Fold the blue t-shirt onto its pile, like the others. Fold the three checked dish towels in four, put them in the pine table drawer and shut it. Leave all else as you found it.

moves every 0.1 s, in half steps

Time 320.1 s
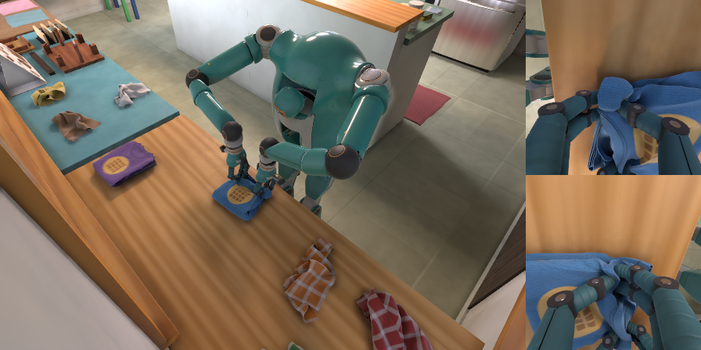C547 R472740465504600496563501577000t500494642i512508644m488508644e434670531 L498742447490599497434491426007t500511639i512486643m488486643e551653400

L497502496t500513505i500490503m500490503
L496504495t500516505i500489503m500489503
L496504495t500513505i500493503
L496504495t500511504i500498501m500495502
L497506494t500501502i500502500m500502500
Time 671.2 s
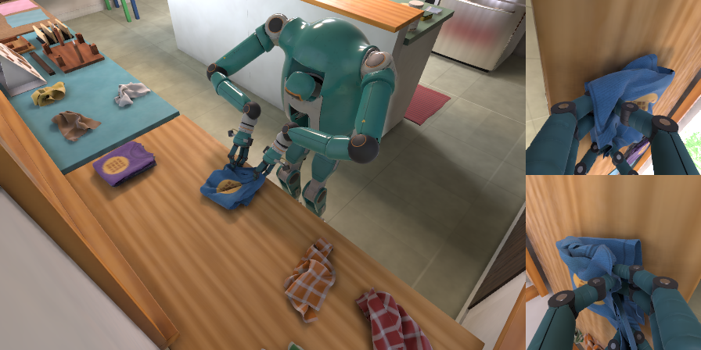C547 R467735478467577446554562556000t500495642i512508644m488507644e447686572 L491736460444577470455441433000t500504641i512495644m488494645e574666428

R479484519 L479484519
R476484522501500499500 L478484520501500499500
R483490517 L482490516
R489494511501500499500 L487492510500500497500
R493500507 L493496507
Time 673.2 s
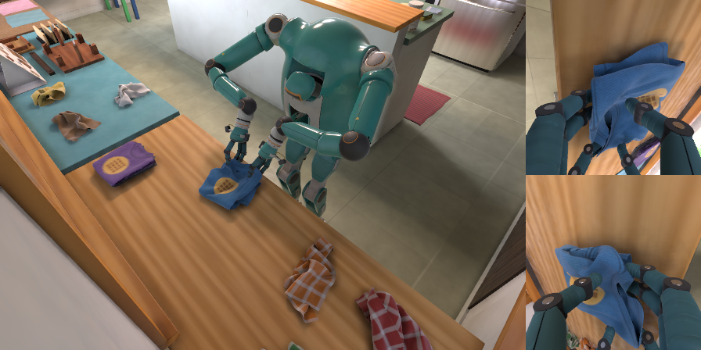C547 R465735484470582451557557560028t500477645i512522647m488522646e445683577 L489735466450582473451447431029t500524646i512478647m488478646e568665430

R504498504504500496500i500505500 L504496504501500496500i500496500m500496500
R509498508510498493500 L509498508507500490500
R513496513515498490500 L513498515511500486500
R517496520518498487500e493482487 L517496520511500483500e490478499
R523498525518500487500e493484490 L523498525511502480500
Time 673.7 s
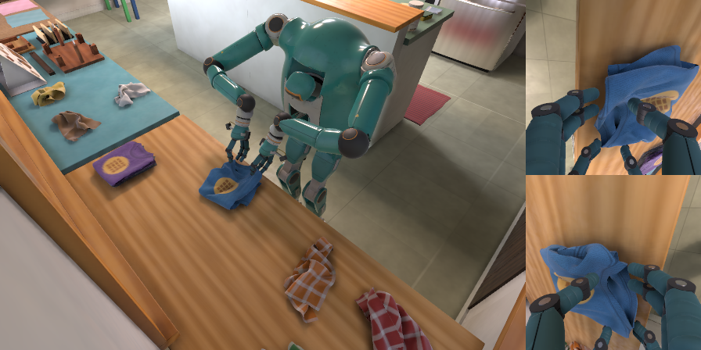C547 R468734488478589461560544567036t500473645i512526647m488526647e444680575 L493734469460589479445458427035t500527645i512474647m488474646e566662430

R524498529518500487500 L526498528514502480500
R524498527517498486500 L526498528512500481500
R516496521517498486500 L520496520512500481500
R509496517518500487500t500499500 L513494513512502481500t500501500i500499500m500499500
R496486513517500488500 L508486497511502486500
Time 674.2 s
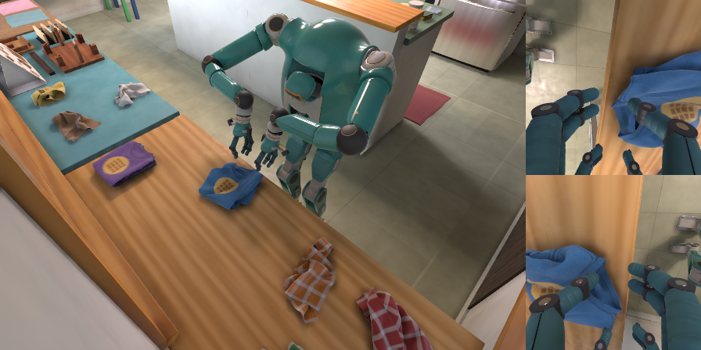C547 R473734494489596474564527572036t500473645i512526647m488526647e443678573 L498733475474596490439475424036t500527645i512474647m488474646e564659430

R485474507511498489500t500499500i500501500m500501500 L508474486510502487500t500501500i500499500m500498500
R472456506510498490500t500499500 L512454470508502489500t500501500i500499500m500499500
R462440508510500490500t500499500i500502500m500502500 L518440459510504490500t500501500i500498500m500499500
R452426506510500490500t500499500 L520428447510504490500t500501500i500499500m500499500
R451426505510498490500i500501500m500501500 L519428446510502490500
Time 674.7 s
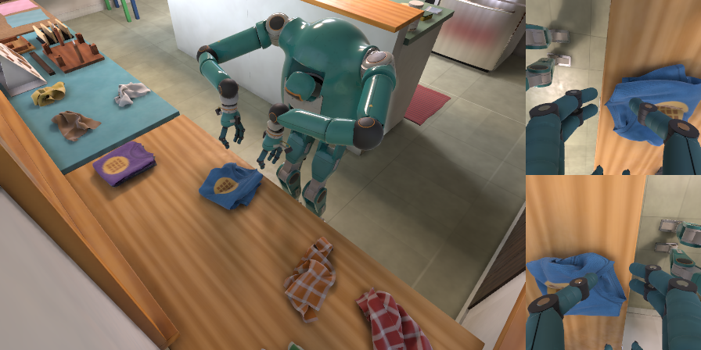C547 R464718496499599485566512574039t500471645i512528647m488528647e439668575 L503718465485599500435490425039t500529645i512472647m488472647e572649425

R467454502 L509452465e524460490
R489484500 L504484487e506482497
hold
hold
hold
hold
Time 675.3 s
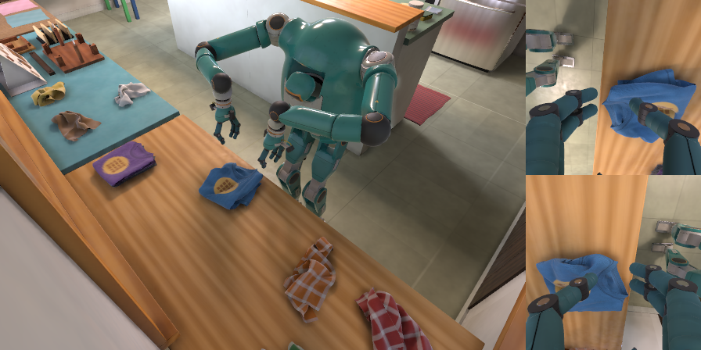C547 R461714497501599486566510575040t500471645i512528647m488528647e438664575 L504714462486599501435492425039t500529645i512472647m488472647e575644424

R497504492503500500500t500502499i500498499m500498499 L484514465500496497500t500498500i500502500m500502500
R494504483506500500500t500507499i500494499m500494499 L469526431500492494500t500492498i500507498m500506498
R493504479507500498500t500504499i500496499m500497499 L465532421503490494500t500498500i500503500m500502500
R491504480t500512497i500491498m500491498 L468532427503490494500t500490497i500509498m500508498
R491504480504500499500t500502500i500499500m500499500 L471530435501488496500t500500501i500501501m500501501
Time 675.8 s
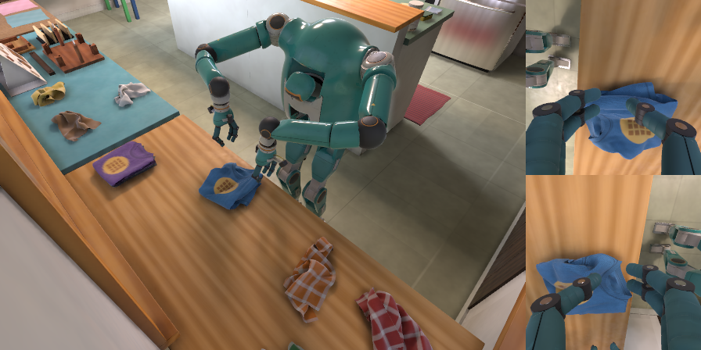C547 R459715493502599490566506575028t500478644i512523645m488523645e439664570 L498721447491600502440496420029t500523644i512478646m488476646e573648425

R493506482504500499500t500508498i500494499m500493499 L472530442501488496500t500496499i500503499m500503499
R493506482506500500500t500498501i500501501m500501501 L474532449500490494500t500488497i500510498m500510498
R493506482506500500500t500505499i500495499m500495499 L477532458500490494500t500501500i500500501m500500501
R493504482504500499500t500498502i500501501m500501501 L481532468501488496500t500495499i500505499m500504499
R495506482504500499500t500505499i500496499m500496499 L486532478501490496500t500505503i500497502m500498502
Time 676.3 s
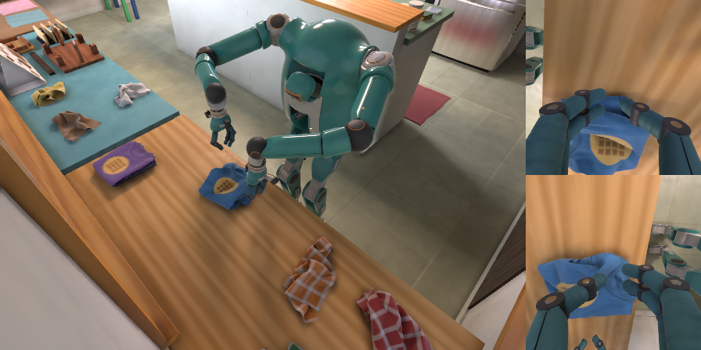C547 R457716488503600495566502575018t500483644i512518645m488518645e440664563 L491729434496600504449501414018t500517643i512483646m488482645e566653428

R494506483t500499501i500501501m500501501 L488536486500494497500t500496500i500504499m500503500
R494506483t500505499i500496500m500496500 L490538490t500490497i500508498m500508498
R494508483500502500500t500498501i500501501m500501501 L491540494t500503501i500498501m500499501
R494508483t500497502i500502501m500502501 L491538497
R494508483500500500500i500501501m500501501 L493532499
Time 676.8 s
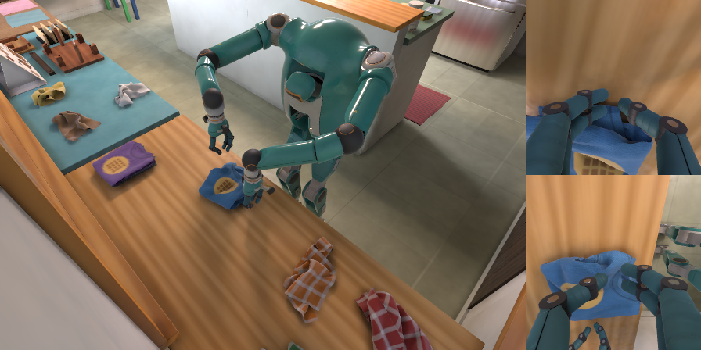C547 R456718483504600496566500575018t500483645i512518646m488518646e442664559 L489739432497600504451502413016t500517644i512484646m488483646e561659431

R494508486 L493522502
R496506487t500499500 L493510504m500499500
R496506487 L492504509i500499500
R496506487 L489500514
R496506487 L486498517
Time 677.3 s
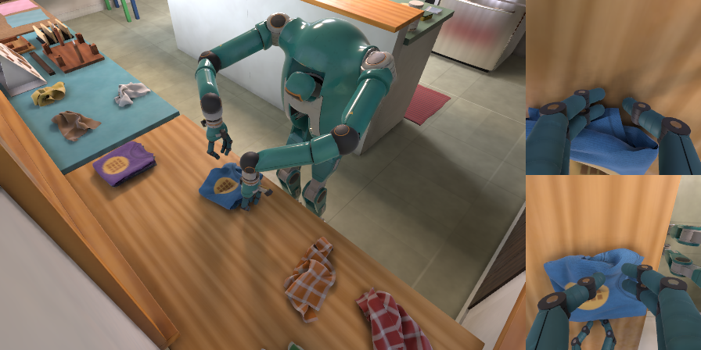C547 R454720480504600497566500575020t500481645i512518647m488518647e444665555 L486743433497600504451502413021t500520645i512481647m488481647e559661433

R496504487 L485498516
R497504489 L486500514
R497506489 L490500513
R496508487 L494496509
R493508485 L500480503
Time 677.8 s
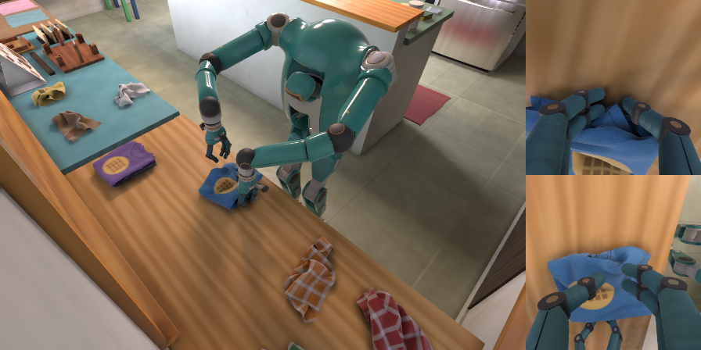C547 R453722476503600496566500575020t500481645i512518647m488518647e445665552 L483742437497600504451502413022t500520645i512481647m488481647e556661435

R493510485 L506462497
R491512486 L510452493
R491512486 L510452496500502500500
R494512486 L504468504500508500500
R494512486 L495484514500514500500i500501500m500501500
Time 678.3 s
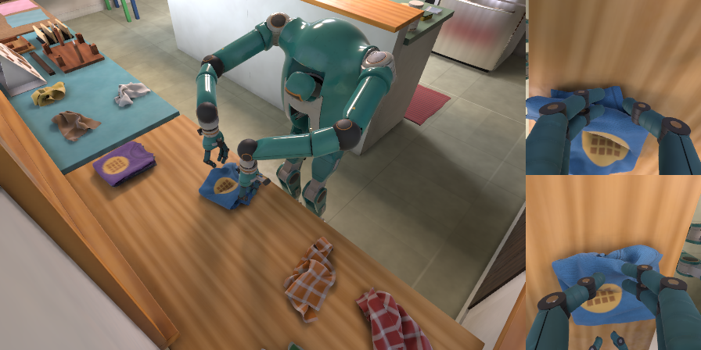C547 R451725472504600497566500575020t500481645i512518647m488518647e447665549 L485731437497600503449501414022t500520645i512481647m488481647e559655432

R496512487 L485494527500518500500t500499500
R497510489 L477496539499518501500t500499500
R497510492 L468498550499518501500
R497510492 L465498553500518500500
L478500537
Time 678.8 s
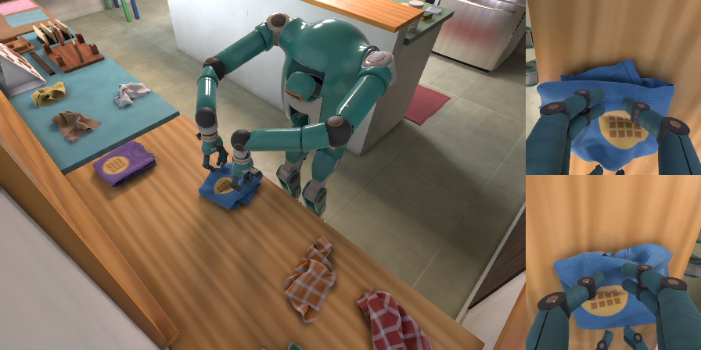C547 R450728469504600497566500575020t500481645i512518647m488518647e449666546 L478730447497600504435501424020t500519645i512482647m488482647e552655436

R500502497 L493500513
hold
hold
L500496494501514504500t500503500i500497500m500497500
R500502500 L498490490502528510500t500504500i500496500m500496500
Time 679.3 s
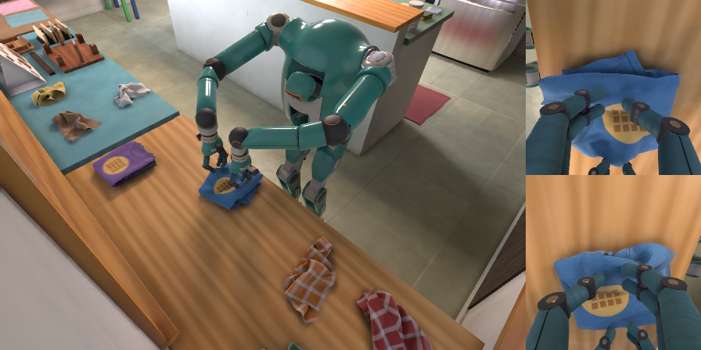C547 R450728469503600496566500575020t500481645i512518647m488518647e449666545 L477730449496600504431500427021t500520645i512482647m488482647e551655436

R500502500 L500488486503534511500t500505500i500495500m500495500
R500502500 L501490487503534511500m500496500
R500502500 L500494489503532511500t500505500i500495500m500495500
R500502500 L500494489503532511500
R500504500 L501496490503532511500t500506500i500494500m500494500
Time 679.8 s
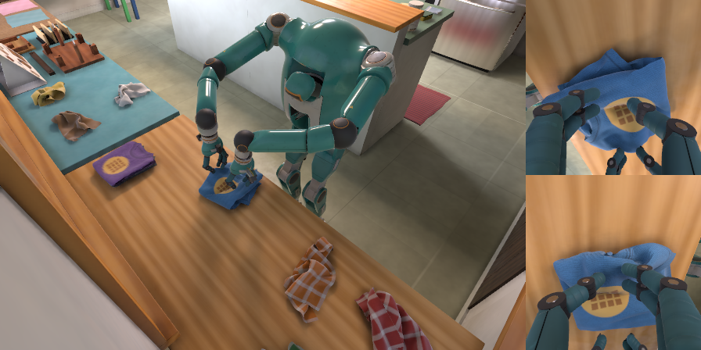C547 R450728469503600496566500575020t500481645i512518647m488518647e450667545 L477727445487599509412493452035t500527645i512475647m488475647e557655433

R500504500 L501496490503532511500t500503500i500496500m500496500
R500504500 L501498493502532510500t500505500i500494500m500494500
R500504500 L500498492502532510500i500496500m500496500
R500504500 L501498493503532511500t500506500i500494500m500494500
R500504500 L503500494503532511500t500504500i500497500m500497500
